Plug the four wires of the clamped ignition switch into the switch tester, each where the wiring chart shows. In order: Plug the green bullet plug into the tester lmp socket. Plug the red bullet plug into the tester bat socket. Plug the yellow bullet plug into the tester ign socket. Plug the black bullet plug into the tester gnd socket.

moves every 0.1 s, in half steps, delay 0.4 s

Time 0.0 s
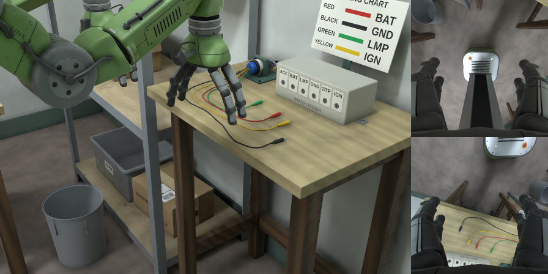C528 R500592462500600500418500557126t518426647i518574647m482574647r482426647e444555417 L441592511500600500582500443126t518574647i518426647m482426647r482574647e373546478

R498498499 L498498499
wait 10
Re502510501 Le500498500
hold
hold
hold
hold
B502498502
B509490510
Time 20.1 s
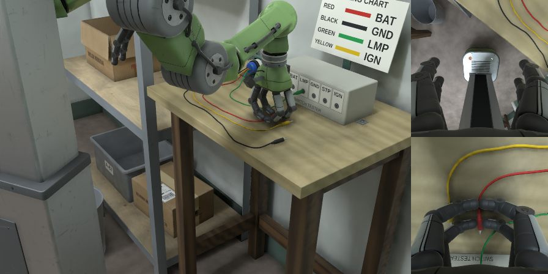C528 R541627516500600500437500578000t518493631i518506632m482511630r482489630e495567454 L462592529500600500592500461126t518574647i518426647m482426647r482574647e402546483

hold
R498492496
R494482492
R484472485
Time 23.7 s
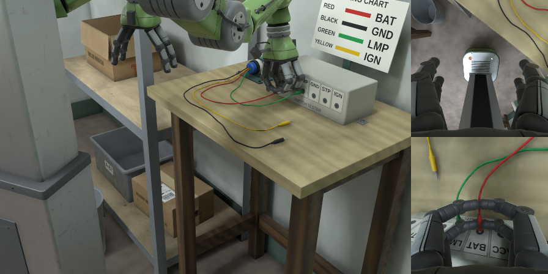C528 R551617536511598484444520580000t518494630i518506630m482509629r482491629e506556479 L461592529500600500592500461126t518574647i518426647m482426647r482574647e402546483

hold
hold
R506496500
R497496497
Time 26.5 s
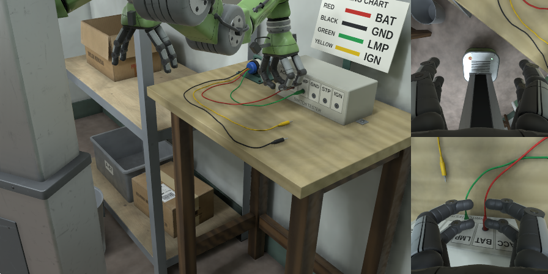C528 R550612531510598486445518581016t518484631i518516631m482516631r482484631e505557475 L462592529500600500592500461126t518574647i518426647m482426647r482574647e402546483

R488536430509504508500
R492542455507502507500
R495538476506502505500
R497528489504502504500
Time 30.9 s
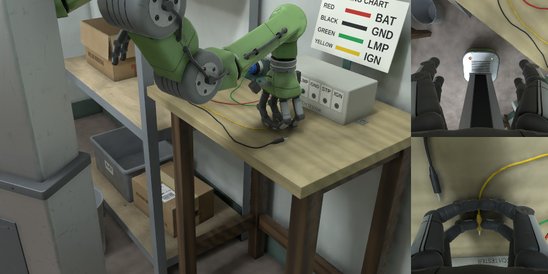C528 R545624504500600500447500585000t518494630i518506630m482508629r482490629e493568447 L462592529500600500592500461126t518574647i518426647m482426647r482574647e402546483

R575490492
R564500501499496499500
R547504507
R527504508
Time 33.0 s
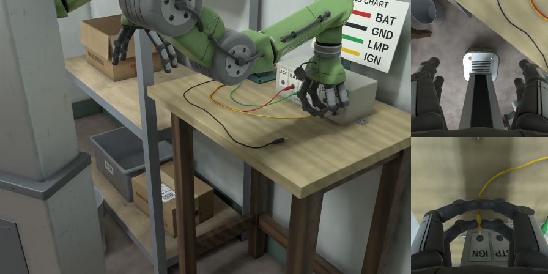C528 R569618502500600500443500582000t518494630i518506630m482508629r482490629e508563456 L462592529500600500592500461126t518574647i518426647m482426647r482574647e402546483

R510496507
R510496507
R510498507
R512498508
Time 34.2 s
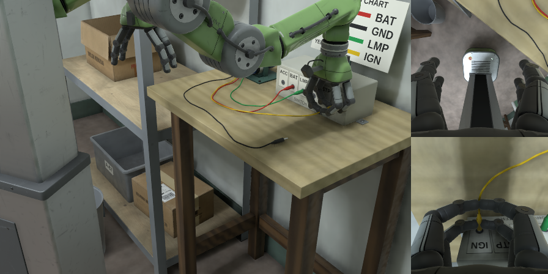C528 R573617506500600500443500583000t518494630i518506630m482508629r482490629e513561459 L461592528500600500592500461126t518574647i518426647m482426647r482574647e402546483

R496496496
hold
hold
hold
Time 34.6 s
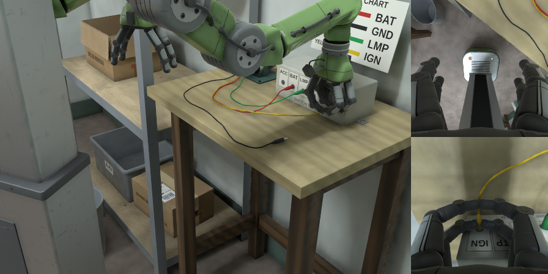C528 R574617506500600500443500582000t518494630i518506630m482508629r482490629e513561460 L461592529500600500592500461126t518574647i518426647m482426647r482574647e402546483

Ri500473478
Rt500512491i500480485m500481487r500519487
Rt500500497i500496495m500495496r500506496
Rt500492500i500508500m500506501r500495501
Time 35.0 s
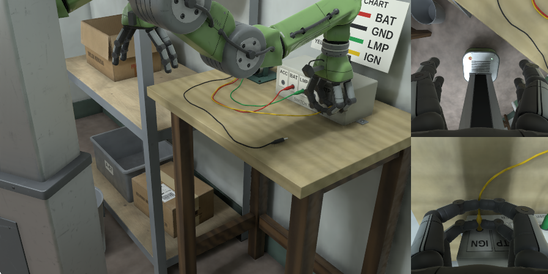C528 R574617506500600500443500582000t518494630i518506630m482508629r482490629e512561459 L462592529500600500592500461126t518574647i518426647m482426647r482574647e402546483

R496498499t500491500i500510500m500507501r500494501
Rt500492502i500511502m500507501r500493501
Rt500497501i500505501m500504501r500497501
Rm500501500
Rt500501500
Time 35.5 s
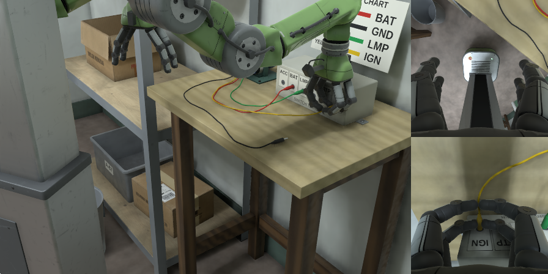C528 R574617506500600500443500582004t518489629i518509629m482511630r482488630e512561459 L462592529500600500592500461126t518574647i518426647m482426647r482574647e402546483

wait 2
R491488495
R484478488
R468470479
R453470468500502500500
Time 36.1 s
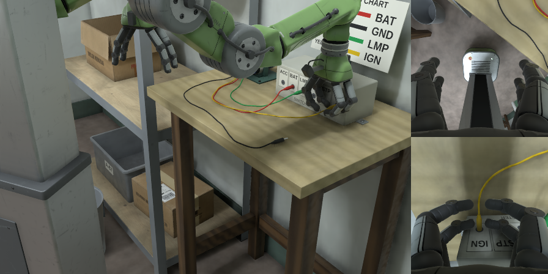C528 R573617506500600500443500582016t518484631i518516630m482516631r482484631e512561459 L462592529500600500592500461126t518574647i518426647m482426647r482574647e402546483

R437474459
R424480453500504500500
R418490448
R416500446499504501500
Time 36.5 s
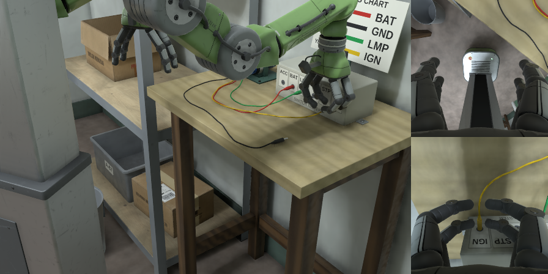C528 R570614503500600500443500582016t518484631i518516630m482516631r482484631e509562457 L462592529500600500592500461126t518574647i518426647m482426647r482574647e402546483

R421514447499504501500
R425526452500504503500
R441536461500504503500
R460538475
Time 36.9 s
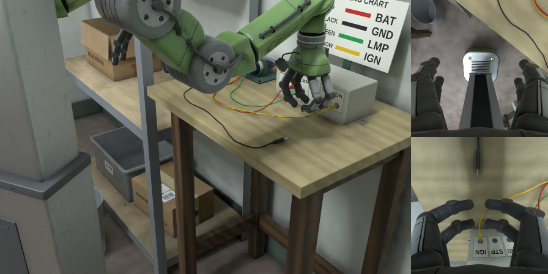C528 R555609494501600501445500584016t518484631i518516630m482516631r482484631e496564447 L462592529500600500592500461126t518574647i518426647m482426647r482574647e402546483

R478534486499502501500
R490526493
R499514499
hold
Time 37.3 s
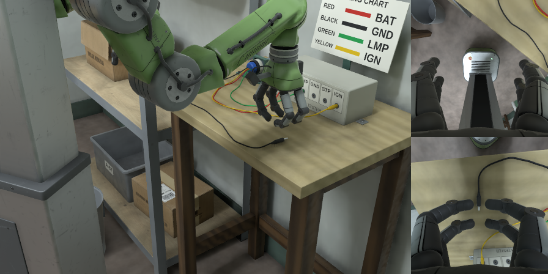C528 R540614484500600501448500585016t518484631i518516630m482516631r482484631e482567436 L462592529500600500592500461126t518574647i518426647m482426647r482574647e402546483

hold
R497498497
hold
hold
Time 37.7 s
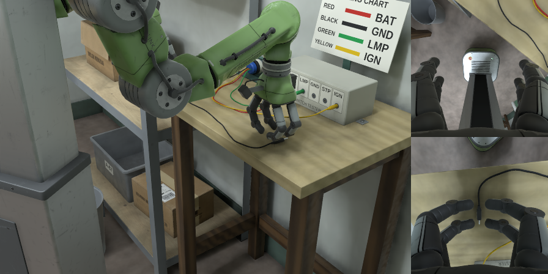C528 R537620483500600500449500586016t518484631i518516630m482516631r482484631e479569433 L462592529500600500592500461126t518574647i518426647m482426647r482574647e402546483

R499510499
R497522500501502499500
R497528500
R499528499
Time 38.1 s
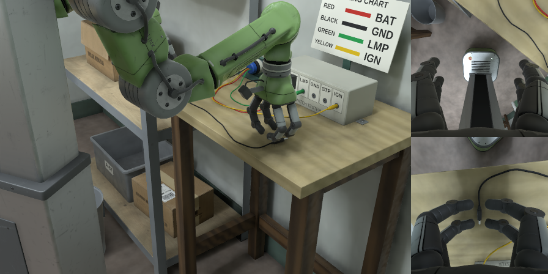C528 R537620482500600500449500586016t518484631i518516630m482516631r482484631e479569433 L462592529500600500592500461126t518574647i518426647m482426647r482574647e402546483

R499522499500500500500
R499514499
hold
hold
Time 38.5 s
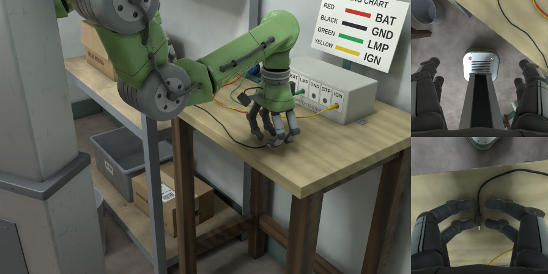C528 R537625483500600500449500586016t518484631i518516630m482516631r482484631e479569433 L462592529500600500592500461126t518574647i518426647m482426647r482574647e402546483

Ri500499500
Rm500499500
Rt500502500i500497500m500497500r500503500
Rt500504500i500495500m500495500r500505500
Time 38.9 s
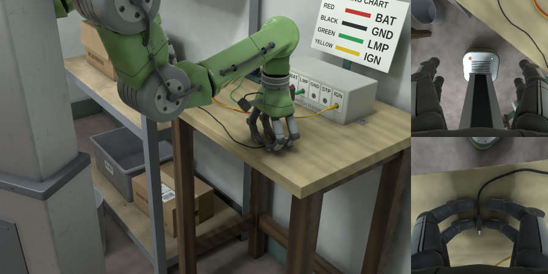C528 R537627483500600500449500586015t518485630i518516630m482516630r482484630e479570433 L462592529500600500592500461126t518574647i518426647m482426647r482574647e402546483

hold
Rt500503500i500496500m500495500r500505500
Rt500503501i500496501m500495501r500504501
Ri500496500m500501500r500499500
R497504497t500504500i500495500m500501500r500499500
Rt500504500i500495500
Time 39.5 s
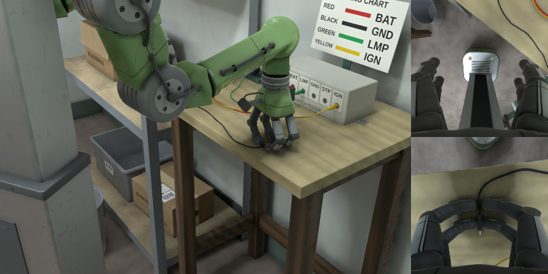C528 R537627483500600500449500586007t518488630i518511630m482512630r482488630e479570433 L462592529500600500592500461126t518574647i518426647m482426647r482574647e402546483

Rt500504500i500495500
Rt500504500i500495500
Rt500506495i500489493m500489494r500511494
Rt500513490i500479484m500479486r500521486
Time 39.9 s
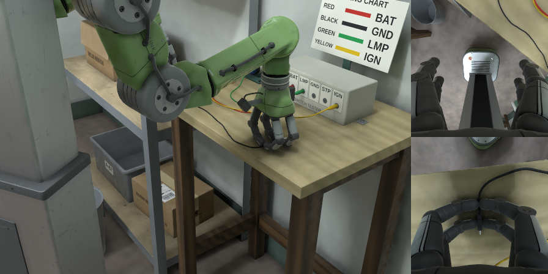C528 R537627483500600501449500586000t518492630i518507630m482511630r482488630e478570433 L462592529500600500592500461126t518574647i518426647m482426647r482574647e402546483

Rt500519484i500472475m500473478r500527478
Ri500473477m500474480r500526480
Rt500518486
hold
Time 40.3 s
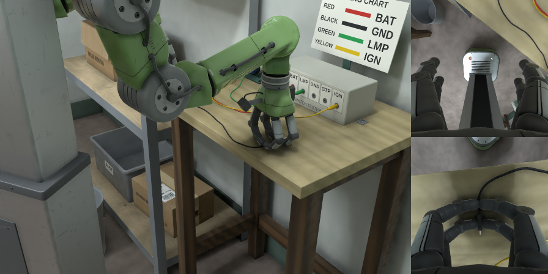C528 R537627483500600500449500586000t518493631i518506631m482510630r482490630e479570433 L462592529500600500592500461126t518574647i518426647m482426647r482574647e402546483

hold
R499500499
R499492499
R499480501
R502462510501500501500
R508448521506498503500
R519444544507496504500
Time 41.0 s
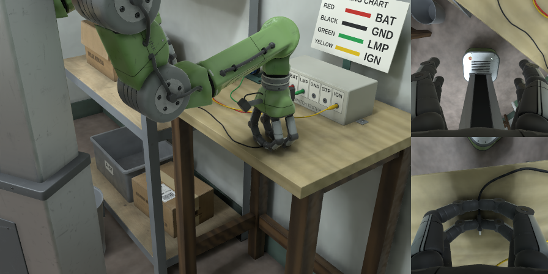C528 R537627483500600500449500586000t518493630i518505630m482509629r482491629e479570433 L462592529500600500592500461126t518574647i518426647m482426647r482574647e402546483

R529450569509496505500
R538464586510496507500
R544480591510496507500
R547496588510496507500
